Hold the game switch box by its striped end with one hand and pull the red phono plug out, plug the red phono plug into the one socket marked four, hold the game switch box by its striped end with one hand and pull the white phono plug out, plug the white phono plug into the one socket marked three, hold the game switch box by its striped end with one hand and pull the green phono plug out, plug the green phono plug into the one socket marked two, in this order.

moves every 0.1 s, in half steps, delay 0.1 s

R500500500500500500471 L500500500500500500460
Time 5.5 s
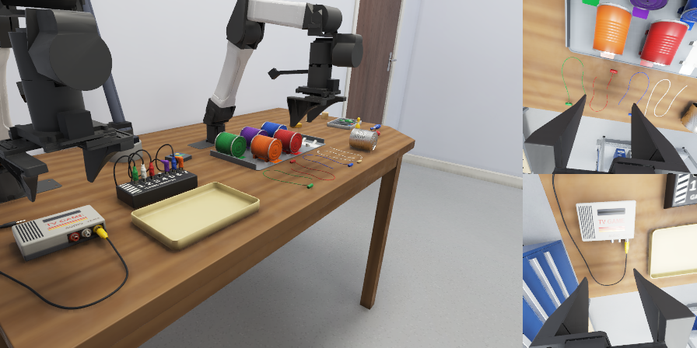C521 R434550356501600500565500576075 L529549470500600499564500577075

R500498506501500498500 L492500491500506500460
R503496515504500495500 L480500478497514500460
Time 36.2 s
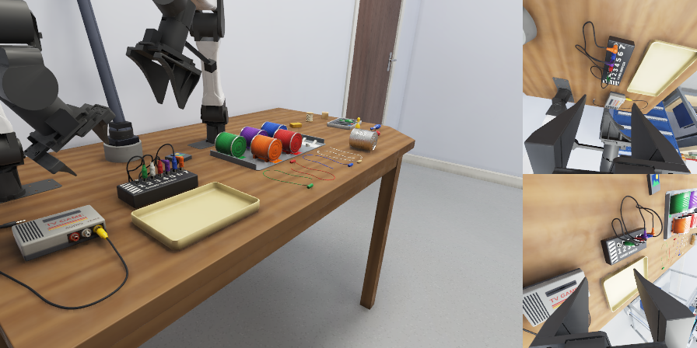C521 R425550393538583540558445560075 L453530430470590468575501434075

hold
hold
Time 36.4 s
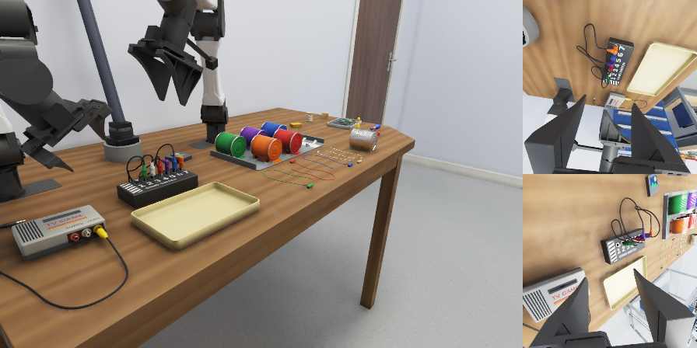C521 R425549393538583540558445560075 L454530430470590468575501434075

hold
hold
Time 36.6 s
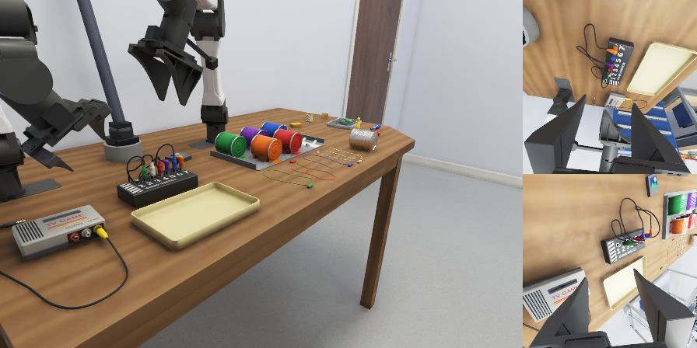C521 R425549393538583540558445560075 L454530430470590468575501434075

hold
hold
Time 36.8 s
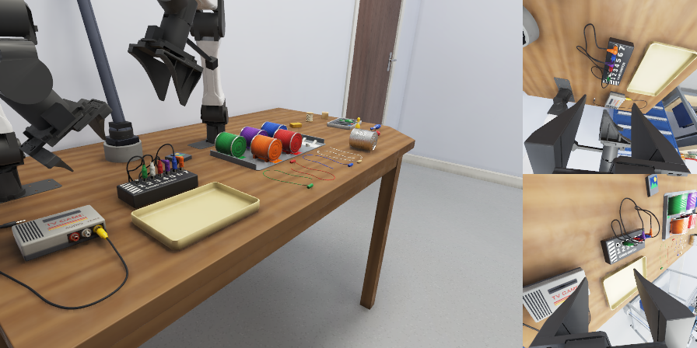C521 R425549393538583540558445560075 L454530430470590468575501434075

hold
hold
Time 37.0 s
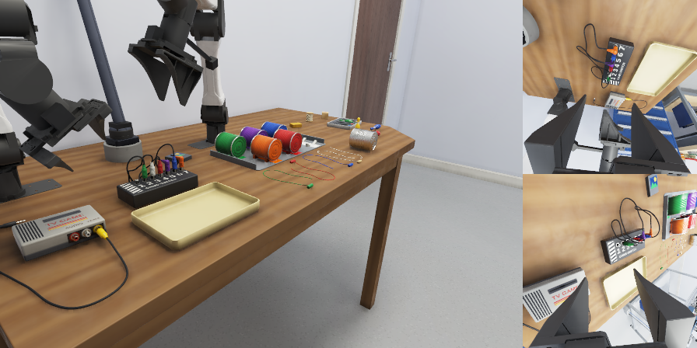C521 R425549393538583540558445560075 L454530430470590468575501434075

hold
hold
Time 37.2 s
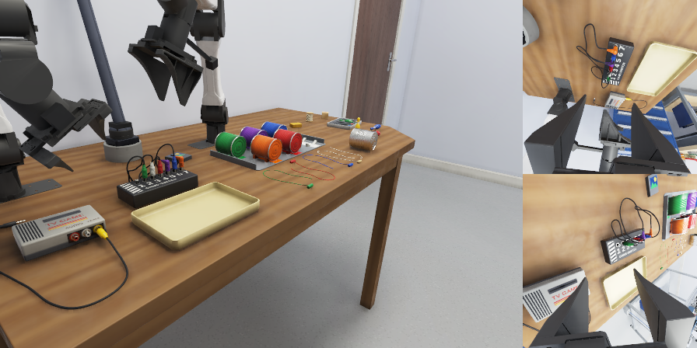C521 R425549393538583540558445560075 L454530430470590468575501434075

done
